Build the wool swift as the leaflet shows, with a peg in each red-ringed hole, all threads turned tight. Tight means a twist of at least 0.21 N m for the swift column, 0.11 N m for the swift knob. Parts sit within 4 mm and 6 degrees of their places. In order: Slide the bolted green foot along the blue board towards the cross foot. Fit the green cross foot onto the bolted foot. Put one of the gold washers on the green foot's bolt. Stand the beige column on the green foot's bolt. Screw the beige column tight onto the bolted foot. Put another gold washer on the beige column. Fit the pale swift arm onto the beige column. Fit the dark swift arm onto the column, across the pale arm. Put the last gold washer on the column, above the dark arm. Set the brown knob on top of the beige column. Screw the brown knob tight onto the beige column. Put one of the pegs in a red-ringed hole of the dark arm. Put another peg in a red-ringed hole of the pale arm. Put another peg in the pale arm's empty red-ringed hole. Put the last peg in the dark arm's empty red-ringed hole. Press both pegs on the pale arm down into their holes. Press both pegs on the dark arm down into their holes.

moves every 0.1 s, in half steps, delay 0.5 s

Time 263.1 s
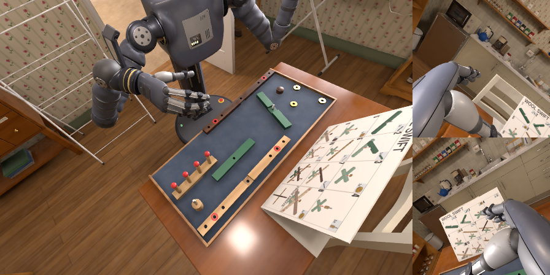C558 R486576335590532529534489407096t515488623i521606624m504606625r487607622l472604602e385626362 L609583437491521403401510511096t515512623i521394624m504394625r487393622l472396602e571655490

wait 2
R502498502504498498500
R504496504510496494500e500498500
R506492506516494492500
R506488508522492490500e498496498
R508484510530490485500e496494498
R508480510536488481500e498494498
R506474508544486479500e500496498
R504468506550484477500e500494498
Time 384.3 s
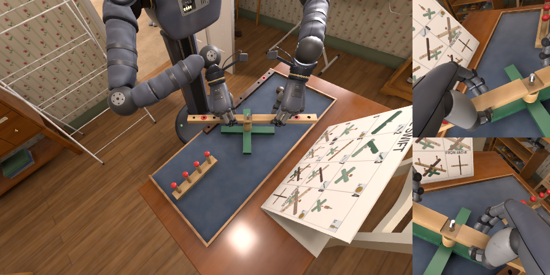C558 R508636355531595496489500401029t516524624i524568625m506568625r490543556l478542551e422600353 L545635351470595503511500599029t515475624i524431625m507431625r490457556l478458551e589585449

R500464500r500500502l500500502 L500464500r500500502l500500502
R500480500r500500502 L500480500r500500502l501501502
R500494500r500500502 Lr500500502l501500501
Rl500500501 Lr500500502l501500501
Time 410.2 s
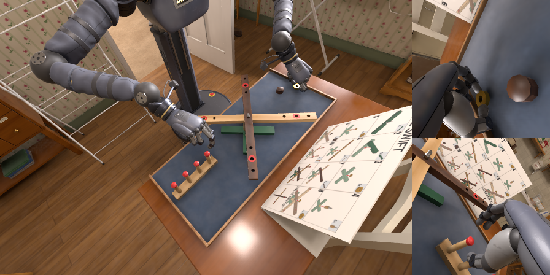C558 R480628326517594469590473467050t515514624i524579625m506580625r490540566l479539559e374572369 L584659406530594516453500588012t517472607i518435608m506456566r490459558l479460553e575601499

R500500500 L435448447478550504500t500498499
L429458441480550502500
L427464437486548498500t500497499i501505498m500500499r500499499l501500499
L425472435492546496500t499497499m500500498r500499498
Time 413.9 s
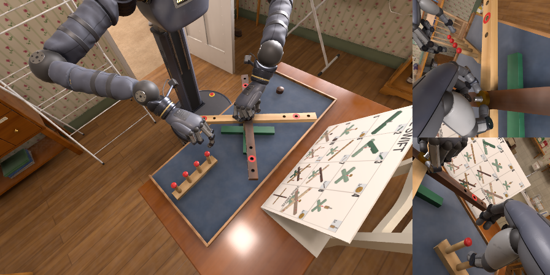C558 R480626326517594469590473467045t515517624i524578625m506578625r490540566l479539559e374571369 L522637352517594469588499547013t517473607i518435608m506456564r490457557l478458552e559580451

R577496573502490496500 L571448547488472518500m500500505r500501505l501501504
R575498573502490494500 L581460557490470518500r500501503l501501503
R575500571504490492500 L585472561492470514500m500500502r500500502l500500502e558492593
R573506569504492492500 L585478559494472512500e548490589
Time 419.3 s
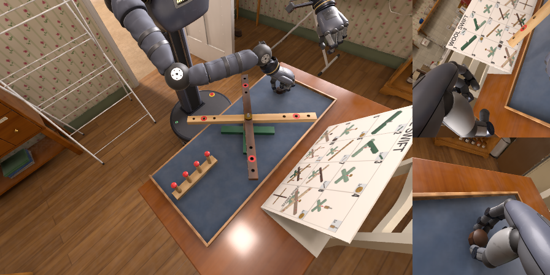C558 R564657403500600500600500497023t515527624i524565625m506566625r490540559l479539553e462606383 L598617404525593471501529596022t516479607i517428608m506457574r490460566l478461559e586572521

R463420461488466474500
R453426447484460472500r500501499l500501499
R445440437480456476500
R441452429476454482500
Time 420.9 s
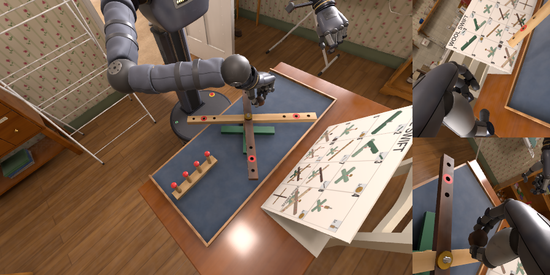C558 R530623359518598488552501586023t515527624i524565625m506566625r490542556l478542551e433579356 L598617404525593471501529596022t516479607i517428608m506457574r490460566l478461559e586572521

R498500500
hold
hold
R494504504
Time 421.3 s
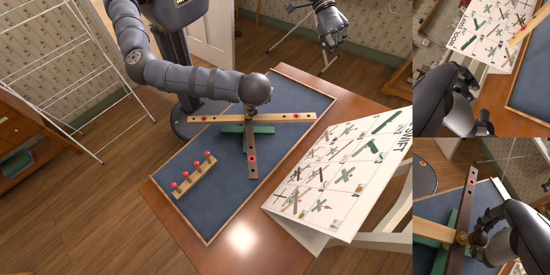C558 R525625352502600500530499595023t515527624i524565625m506566625r490542556l478542551e448575359 L598617404525593472501529596022t516479607i517428608m506457574r490460566l478461559e586572521

R490508508500500502500
R486508508
R486508508500500502500
R490508506500500502500
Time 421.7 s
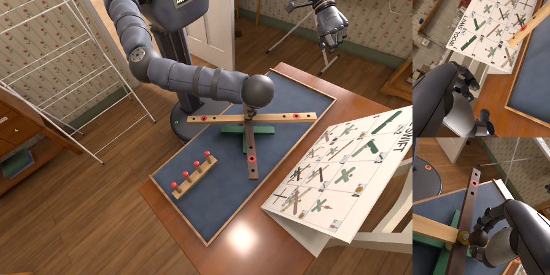C558 R524625351500600500529500596023t515527624i524565625m506566625r490542556l478542551e451575360 L598617404525593471501529596022t516479607i517428608m506457574r490460566l478461559e586572521

R498508502500502502500e498494498
R500508500500518500500e480502494
R500508500500530500500e466508493
R498506500500524500500
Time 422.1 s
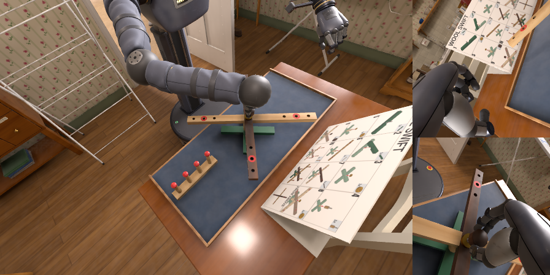C558 R522626353499600500529500596023t515527624i524565625m506566625r490542556l478542551e449576359 L598617404525593471501529596022t516479607i517428608m506457574r490460566l478461559e586572521

hold
hold
hold
R500506500
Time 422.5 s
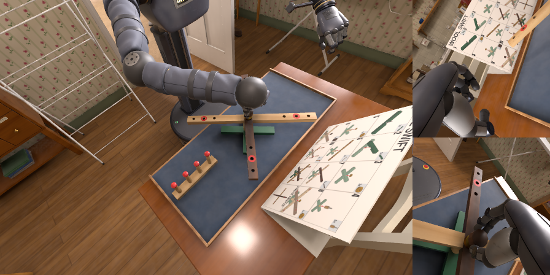C558 R521628354498600500537501593023t515527624i524565625m506566625r490542556l478542551e446576358 L598617404525593471501529596022t516479607i517428608m506457574r490460566l478461559e586572521

R500510500502504502500
R502508500502528502500
R502504500500556500500
R500504500500582500500t501518495i499493498m500493498r500501500 L500500500
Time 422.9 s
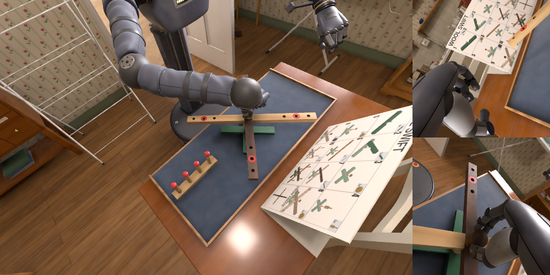C558 R521629354498600500544501590023t515527624i524565625m506566625r490542556l478542551e443577357 L598617404525593471501529596022t516479607i517428608m506457574r490460566l478461559e586572521

R498504500500598500500e410496488
R500504500500594500500
R500504500500584498500
R500504500500580498500
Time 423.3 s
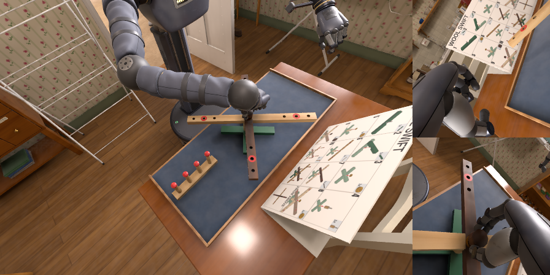C558 R522630353497600501556501583023t515527624i524564625m506565625r490542556l478542551e441578357 L598617404525593471501529596022t516479607i517428608m506457574r490460566l478461559e586572521

R500504500500578500500
R500504500502578500500e488506502
R500504500500580500500
R500504500500586500500
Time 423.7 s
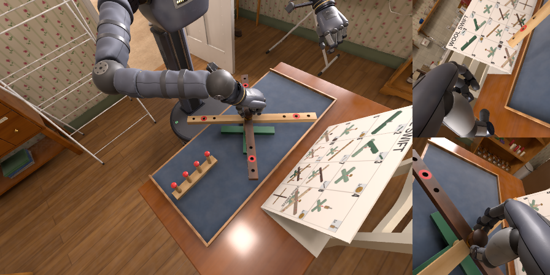C558 R522630354498600502595501531023t514527624i524564625m506566625r490543556l478542551e424577355 L598617404525593471501529596022t516479607i517428608m506457574r490460566l478461559e586572521

R500504500500592500500
R500506500500600500500
R500504500500608502500t503517495i499492498m499492497
R500504498500612502500e592526518
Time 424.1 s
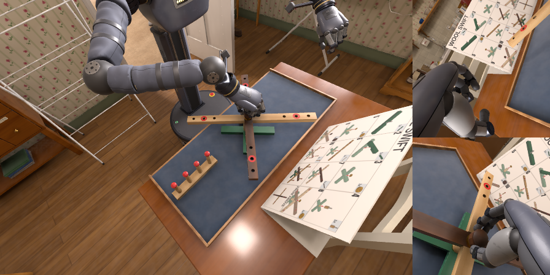C558 R522630354500600503596500473023t514527624i524564625m506566625r490543556l478542551e418576355 L598617404525593471501529596022t516479607i517428608m506457574r490460566l478461559e586572521

R500504498500612502500
R498504500498600502500
R498504500498582502500e572512527
R498504500500552502500
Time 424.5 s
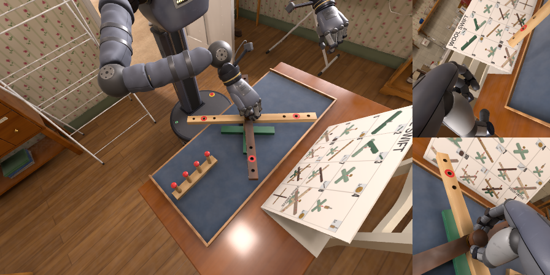C558 R522630354503600502556500417023t514527624i524564625m506566625r490543556l478542551e425582356 L598617404525593471501529596022t516479607i517428608m506457574r490460566l478461559e586572521

R498504500500522502500
hold
hold
R498502500t502511498i499495499m500495499e500490496
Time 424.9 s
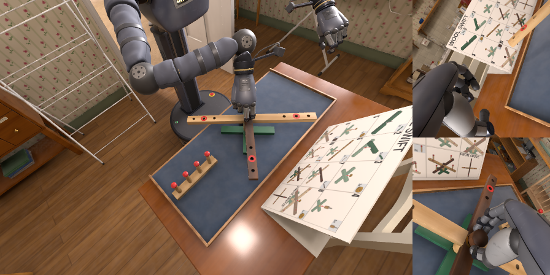C558 R522630353504600500483500401023t514527624i524564625m506566625r490543556l478542551e444587361 L598617404525593471501529596022t516479607i517428608m506457574r490460566l478461559e586572521

R498500500500496500500t500503500i500499500m500499500e496480490
R498500502502472502500t500499500i500501500m500501500e482472482
R498500502504444506500t500498500i500502500m500502500
R498500500506416506500t499497500i500503500m500503500
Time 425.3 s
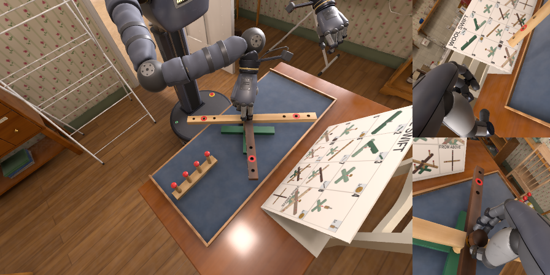C558 R522630353503600499468500405023t515527624i524564625m506566625r490543556l478542551e450588363 L598617404525593471501529596022t516479607i517428608m506457574r490460566l478461559e586572521

R500500500508398504500t499495500i500506500m500505500r500500501l500500501
R500498500508390502500t500497500i499506499r500497503l500498504
R500498500506390502500t500498500r500498506l500499503
R502498500506394502500i499501500r500500504l500499504
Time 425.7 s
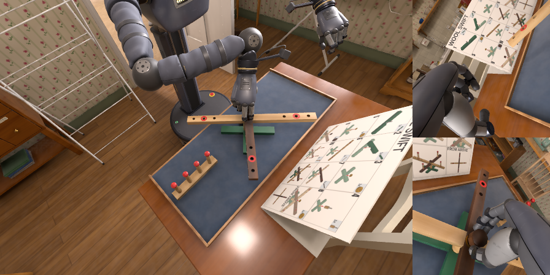C558 R522630354502600500482500402026t515525624i525566626m506567625r490543556l478542551e448584361 L598617404525593471501529596022t516479607i517428608m506457574r490460566l478461559e586572521

R502498500506398502500r500500503
R502498498504402502500r500500502l501498504
R502498498502408504500r500500502
R502498498502410504500r500500502l501499503
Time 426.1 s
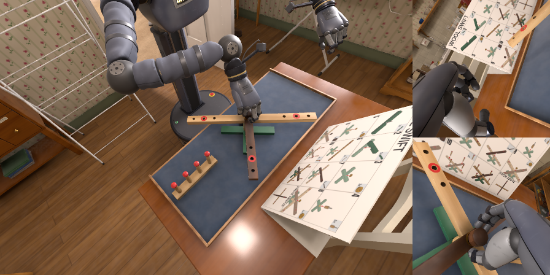C558 R521630354495600505554506416036t515521624i524573625m506572625r490541558l478541553e433580356 L598617404525593471501529596022t516479607i517428608m506457574r490460566l478461559e586572521

R504498500500408504500m501501500r500500502e526494500
R502498502498408504500
R500498502498400506500r500499501
R500500502496392506500r500499501
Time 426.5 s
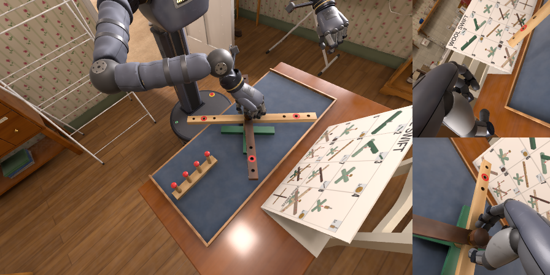C558 R521630354489599502596511476037t515521624i523573626m506572625r490541563l478539557e423576355 L598617404525593471501529596022t516479607i517428608m506457574r490460566l478461559e586572521

R500500504496388504500
R498500504494390504500e574490515
R498500502494406502500
R498500500496426502500
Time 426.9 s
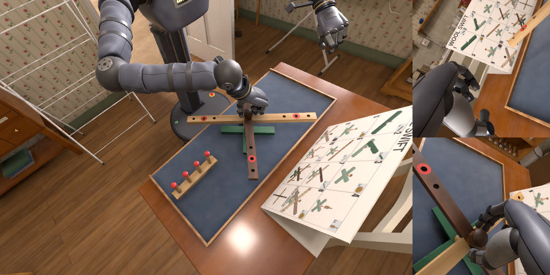C558 R521630353487599493589515542037t515521624i523573626m507573625r490541565l479539559e428575354 L598617404525593472501529596022t516479607i517428608m506457574r490460566l478461559e586572521

R498500500498456502500
hold
hold
hold
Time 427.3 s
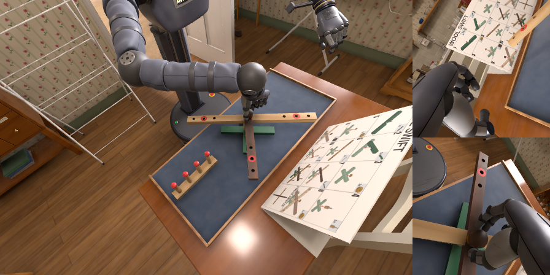C558 R522630354494598481530520593037t515521624i523573626m507573625r490540566l479539559e443575357 L598617404525593472501529596022t516479607i517428608m506457574r490460566l478461559e586572521

R500498500t500504500i500496500m500497500
R500498498498502498500t500505500i500494500m500495500
Rt500505500i500494500m500495500
Rt500505500i500494500m500495500
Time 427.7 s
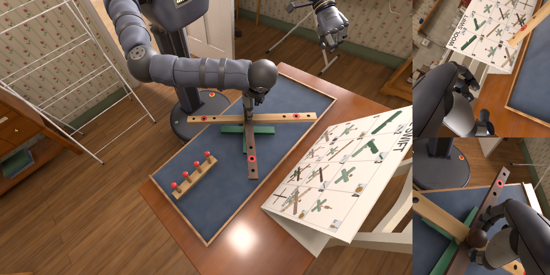C558 R522630354499598479504521598037t515521624i523573626m507573625r490540566l479539559e450574359 L598617404525593471501529596022t516479607i517428608m506457574r490460566l478461559e586572521

Rt501500500i500499500m500495500
R500502500500504500500t501504499i500497499m500498499
R500504500500526500500t501510497i499494498m499497498r500501498l500501498e486498494
R500504498500554500500t501514497i499493498m499496498r500500497l501500497
R502502498500580500500r500500497l501500497
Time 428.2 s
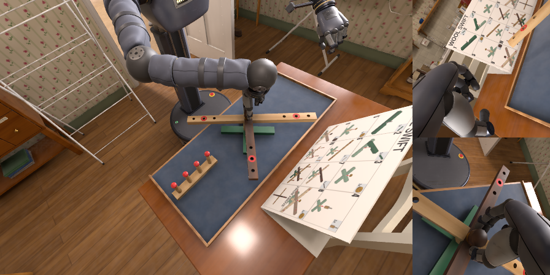C558 R522630353499598478505522597029t515525625i523568626m507569625r490540566l479539559e450574359 L598617404525593471501529596022t516479607i517428608m506457574r490460566l478461559e586572521

R502502498500600500500t502513497i499493498m500495498r500500497l501501497
R502502498500608500500t502514496i499492498m500494498r500500497l501500498e438496485
R502502498500608500500r500500497l500500498
R500502496500606500500r500500497l500500498
